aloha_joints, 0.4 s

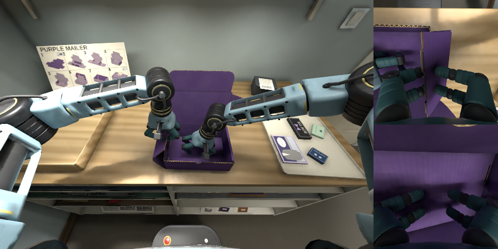R joints 110 26 -128 108 -75 44 162, 421 -34 4, 1 25 -97, 2 97 25, 36, tips 19 -26 111, 19 26 111, -19 26 111, -19 -26 111. L joints 89 31 -85 106 -91 100 164, 422 88 104, 0 8 -100, 3 100 8, 0, tips 19 6 106, 19 -9 112, -19 -10 112, -19 6 106. Torso joints 653. Base. Head 0 49. Camera 128 3 511, 66 0 -75, 0 -100 0
[1.548, 0.541, -1.477, 1.858, -1.585, 1.740, 2.854, 0.00, 0.019, 0.006, 0.106, 0.019, -0.009, 0.112, -0.019, -0.010, 0.112, -0.019, 0.006, 0.106, 1.921, 0.449, -2.226, 1.889, -1.303, 0.764, 2.824, 0.33, 0.019, -0.026, 0.111, 0.019, 0.026, 0.111, -0.019, 0.026, 0.111, -0.019, -0.026, 0.111, 0.653, 0.000, 0.000, 0.000, 0.000, 0.849]

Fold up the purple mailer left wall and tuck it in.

[1.548, 0.529, -1.478, 1.847, -1.585, 1.740, 2.855, 0.00, 0.019, 0.001, 0.102, 0.019, 0.002, 0.102, -0.019, 0.001, 0.104, -0.019, -0.003, 0.099, 1.892, 0.473, -2.239, 1.892, -1.322, 0.719, 2.806, 0.39, 0.019, -0.039, 0.116, 0.019, 0.027, 0.111, -0.019, 0.027, 0.111, -0.019, -0.038, 0.116, 0.652, 0.000, 0.000, 0.000, -0.002, 0.847]
